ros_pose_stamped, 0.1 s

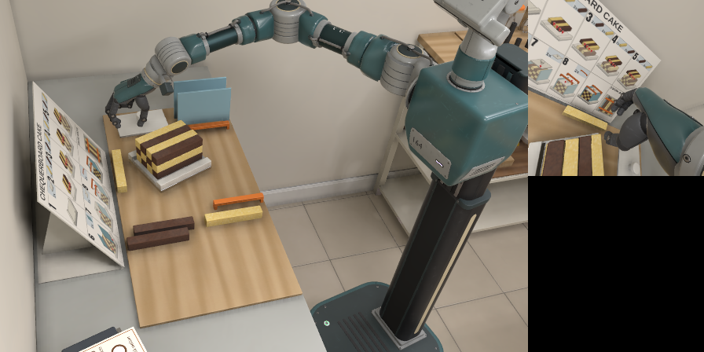R 635 -508 170, 6 -3 -100, 94 -33 6, 40, tips 15 19 124, 24 74 125, 6 74 125, -10 40 66, -21 39 60. Base. Camera 975 659 1128, -41 -61 -68, -87 48 10
pose: {position: {x: 0.6348, y: -0.5081, z: 0.1698}, orientation: {x: 0.814, y: 0.580, z: 0.016, w: 0.028}}
gripper: {position: 0.0403}
thumb: {thumb_x: 0.0154, thumb_y: 0.0187, thumb_z: 0.1243}
index: {index_x: 0.0238, index_y: 0.0738, index_z: 0.1251}
middle: {middle_x: 0.0060, middle_y: 0.0740, middle_z: 0.1251}
ring: {ring_x: -0.0096, ring_y: 0.0400, ring_z: 0.0656}
little: {little_x: -0.0213, little_y: 0.0395, little_z: 0.0596}
base: {forward: 0.0000, left: 0.0000, turn_left: 0.000}

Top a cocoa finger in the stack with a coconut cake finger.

pose: {position: {x: 0.6660, y: -0.4994, z: 0.1265}, orientation: {x: 0.788, y: 0.616, z: -0.002, w: 0.007}}
thumb: {thumb_x: 0.0155, thumb_y: 0.0187, thumb_z: 0.1243}
index: {index_x: 0.0238, index_y: 0.0739, index_z: 0.1249}
middle: {middle_x: 0.0060, middle_y: 0.0736, middle_z: 0.1250}
little: {little_x: -0.0212, little_y: 0.0395, little_z: 0.0597}
base: {forward: -0.0001, left: 0.0000, turn_left: 0.000}
